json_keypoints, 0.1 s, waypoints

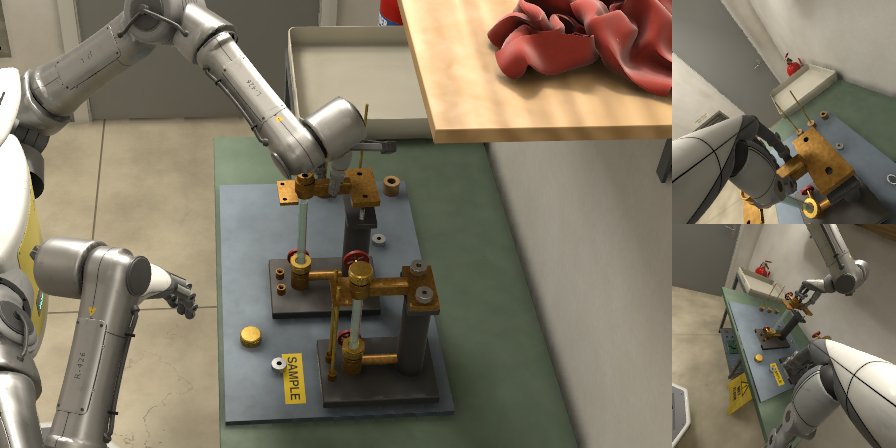R 313 -261 297, 0 0 -100, 79 61 0, 104, tips 9 -10 133, 25 112 135, 7 113 135, -11 113 131. L 632 44 283, -1 0 -100, -5 -100 0, 15, tips 16 -34 134, 26 -66 135, 0 -65 135, -11 -36 72. Base. Camera 385 -1308 1472, 14 72 -68, 99 -14 5
{"right": {"points": [312.9, -260.7, 417.4, 263.7, -298.2, 297.4, 362.0, -223.1, 297.3], "thumb": [8.8, -10.0, 133.1], "index": [24.9, 112.3, 134.9], "middle": [6.5, 112.7, 135.3], "ring": [-11.4, 113.1, 131.3]}, "left": {"points": [633.0, 44.1, 402.6, 631.4, 26.8, 282.5, 633.1, 62.1, 282.6], "thumb": [15.8, -33.6, 133.7], "index": [25.8, -65.7, 134.9], "middle": [0.0, -64.5, 135.2], "ring": [-10.6, -36.1, 71.9]}, "base": [0.0, 0.0, 0.000]}

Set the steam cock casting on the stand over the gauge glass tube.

{"right": {"points": [312.8, -260.6, 417.4, 263.0, -297.8, 297.5, 362.3, -224.0, 297.2], "thumb": [8.8, -9.9, 133.1], "index": [24.9, 112.2, 134.9]}, "left": {"points": [632.5, 45.4, 398.2, 631.2, 35.2, 278.2, 632.2, 56.4, 278.3], "thumb": [20.6, -73.9, 113.4], "index": [21.9, -45.5, 126.4], "middle": [4.9, -44.4, 124.4], "ring": [-10.6, -36.1, 72.0]}, "base": [0.4, 0.6, 0.000]}
